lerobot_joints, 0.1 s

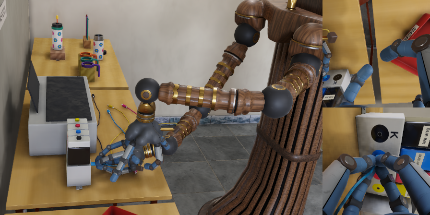R joints -22 39 -32 60 -52 -58 121, 907 179 51, 97 -10 -24, 10 -72 69, 3, tips 0 -13 180, 11 -2 179, 0 10 178, -12 -1 180. L joints 47 89 -89 72 89 -90 -31, 810 410 171, 0 0 -100, -56 83 0, 26, tips 0 23 163, 146 0 157, 0 -22 163, -144 0 160. Torso joints 340. Base. Camera 1214 1594 959, -33 -85 -41, -94 32 9
{"right_j1.pos": -22.2, "right_j2.pos": 38.5, "right_j3.pos": -32.3, "right_j4.pos": 60.5, "right_j5.pos": -51.7, "right_j6.pos": -58.1, "right_j7.pos": 121.1, "right_grip.pos": 2, "right_thumb_x.pos": 0.0, "right_thumb_y.pos": -13.2, "right_thumb_z.pos": 179.8, "right_index_x.pos": 11.2, "right_index_y.pos": -2.0, "right_index_z.pos": 179.3, "right_middle_x.pos": 0.0, "right_middle_y.pos": 9.8, "right_middle_z.pos": 178.4, "right_ring_x.pos": -12.3, "right_ring_y.pos": -0.8, "right_ring_z.pos": 179.6, "left_j1.pos": 47.2, "left_j2.pos": 89.5, "left_j3.pos": -89.4, "left_j4.pos": 71.8, "left_j5.pos": 89.1, "left_j6.pos": -90.3, "left_j7.pos": -31.3, "left_grip.pos": 13, "left_thumb_x.pos": 0.0, "left_thumb_y.pos": 22.8, "left_thumb_z.pos": 162.9, "left_index_x.pos": 146.0, "left_index_y.pos": 0.0, "left_index_z.pos": 157.2, "left_middle_x.pos": 0.2, "left_middle_y.pos": -22.4, "left_middle_z.pos": 162.8, "left_ring_x.pos": -143.6, "left_ring_y.pos": 0.0, "left_ring_z.pos": 159.8, "t1.pos": 340.3, "forward.pos": 0.0, "left.pos": 0.0, "turn_left.pos": 0.0}

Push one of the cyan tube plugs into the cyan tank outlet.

{"right_j1.pos": -22.0, "right_j2.pos": 39.6, "right_j3.pos": -32.0, "right_j4.pos": 58.4, "right_j5.pos": -51.5, "right_j6.pos": -57.1, "right_j7.pos": 121.7, "right_grip.pos": 0, "right_thumb_x.pos": 0.0, "right_thumb_y.pos": -5.6, "right_thumb_z.pos": 175.8, "right_index_x.pos": 1.9, "right_index_y.pos": -0.5, "right_index_z.pos": 174.5, "right_middle_x.pos": 0.2, "right_middle_y.pos": 2.0, "right_middle_z.pos": 174.5, "right_ring_x.pos": -2.3, "right_ring_y.pos": 0.0, "right_ring_z.pos": 174.4, "left_j1.pos": 47.0, "left_j2.pos": 89.4, "left_j3.pos": -89.5, "left_j4.pos": 71.6, "left_j5.pos": 89.1, "left_j6.pos": -90.3, "left_j7.pos": -31.4, "left_grip.pos": 13, "left_thumb_x.pos": 0.0, "left_thumb_y.pos": 22.4, "left_thumb_z.pos": 162.9, "left_index_x.pos": 145.9, "left_index_y.pos": 0.0, "left_index_z.pos": 157.3, "left_middle_x.pos": 0.2, "left_middle_y.pos": -23.1, "left_middle_z.pos": 162.9, "left_ring_x.pos": -146.8, "left_ring_y.pos": 0.0, "left_ring_z.pos": 156.6, "t1.pos": 340.2, "forward.pos": 0.0, "left.pos": 0.0, "turn_left.pos": 0.0}
